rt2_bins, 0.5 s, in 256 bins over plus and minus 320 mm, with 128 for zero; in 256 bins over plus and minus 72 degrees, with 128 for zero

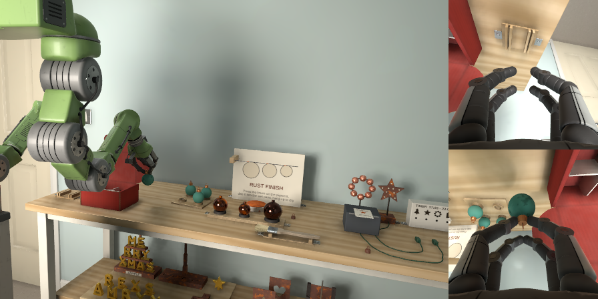R 568 -145 168, 60 -3 -80, 4 100 0, 12, tips 18 -15 146, 18 13 146, -18 6 146, -18 -6 146. L 531 249 164, 49 8 -87, -17 99 0, 21, tips 18 19 147, 18 -19 146, -18 -19 147, -18 19 147. Base. Camera -642 -819 477, 95 28 -16, 29 -96 5

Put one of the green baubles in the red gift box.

0 126 182 128 127 121 131 255 128 127 129 128 130 129 128 130 129 128 126 129 128 128 128 128 128 128 212 128 128 128 128 128 128 128 128 128 128 128 128 128 128 128
